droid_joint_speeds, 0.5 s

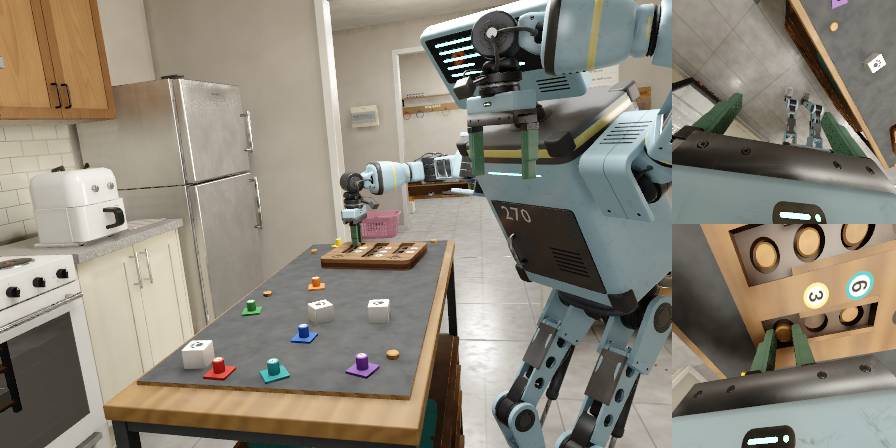R joints 131 108 -107 103 -95 88 -138, 295 -631 894, 0 0 -100, 73 69 0, 23. L joints -7 132 62 105 128 -97 50, 421 264 1188, 0 0 -100, 0 -100 0, 110. Torso joints 410. Base. Camera 980 917 1275, -36 -91 -18, -92 38 -10

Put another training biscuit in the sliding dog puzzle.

[-0.02, 0.01, 0.00, 0.00, 0.01, -0.03, -0.01, 0.66, 0.00, 0.00, 0.00, 0.00, 0.00, 0.00, 0.00, 0.00, 0.000, 0.000, 0.000, 0.000]
